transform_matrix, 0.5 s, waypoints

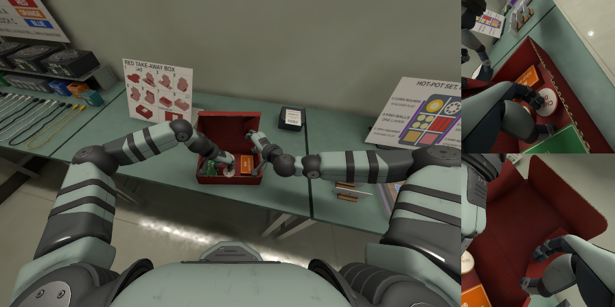R 527 -81 947, 52 22 -82, 75 33 57, 36, tips 12 15 104, 20 63 106, 5 65 106, -8 34 56. L 457 32 860, -2 11 -99, -23 97 11, 36, tips 13 -16 104, 20 -65 105, 5 -64 106, -8 -34 56. Base. Head 0 54. Camera 125 0 1432, 59 0 -81, 0 -100 0
right matrix: -0.397 0.754 0.523 0.527 0.918 0.332 0.219 -0.081 -0.008 0.567 -0.824 0.947; gripper: 0.036; thumb: 0.012 0.015 0.104; index: 0.020 0.063 0.106; middle: 0.005 0.065 0.106; ring: -0.008 0.034 0.056
left matrix: -0.972 -0.234 -0.019 0.457 -0.235 0.966 0.110 0.032 -0.008 0.111 -0.994 0.860; gripper: 0.036; thumb: 0.013 -0.016 0.104; index: 0.020 -0.065 0.105; middle: 0.005 -0.064 0.106; ring: -0.008 -0.034 0.056
base: 0.000 0.000 0.000
head: 0.002 0.942

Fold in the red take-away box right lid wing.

right matrix: -0.692 0.592 0.413 0.514 0.722 0.572 0.389 -0.117 -0.006 0.568 -0.823 0.944; gripper: 0.037; thumb: 0.013 0.015 0.104; middle: 0.005 0.064 0.106
left matrix: -0.972 -0.232 -0.031 0.455 -0.234 0.963 0.134 0.034 -0.001 0.137 -0.991 0.850; gripper: 0.039; index: 0.020 -0.072 0.106; middle: 0.005 -0.064 0.107
